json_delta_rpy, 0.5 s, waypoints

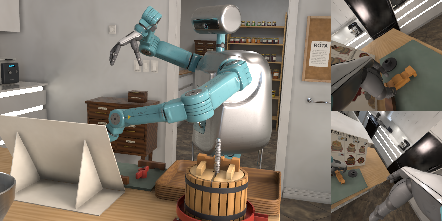R 457 -4 423, 0 0 -100, 100 0 0, 96, tips 15 -12 123, 21 106 124, 4 106 125. L 571 243 59, -5 -16 -99, -96 29 0, 21, tips 15 -22 124, 15 -72 125, 6 -43 74. Base. Camera 518 1595 506, -14 -97 -18, -99 14 3

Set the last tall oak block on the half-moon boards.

{"right": {"position": {"x": 0.6, "y": 0.0, "z": 0.6}, "rotation": {"roll": 0.0, "pitch": 0.3, "yaw": -0.1}}, "left": {"position": {"x": -0.1, "y": -0.4, "z": -21.4}, "rotation": {"roll": 0.0, "pitch": 0.3, "yaw": 0.5}, "thumb": {"thumb_x": 0.1, "thumb_y": 0.2, "thumb_z": 0.0}, "index": {"index_x": 0.0, "index_y": 0.1, "index_z": 0.0}, "middle": {"middle_x": 0.0, "middle_y": -0.1, "middle_z": 0.2}}}
